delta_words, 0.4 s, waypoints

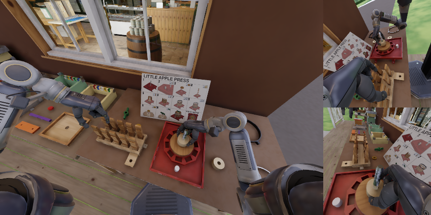R 105 501 226, -35 88 -31, -68 -1 73, 30, tips 14 14 124, 15 74 125, 6 45 62, -10 43 56, -22 42 51. L -257 366 232, 6 97 -24, -96 -1 -28, 42, tips 15 -8 124, 15 -86 126, 6 -43 74, -10 -40 66, -22 -39 60. Base. Camera 640, 0 76 65, 100 0 0

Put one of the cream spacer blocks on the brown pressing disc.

R up 5 open 7t501495500i500505500m500500500r500500500l500500500 L open 1t500500500m500500499r500500500l500500500 B500500500
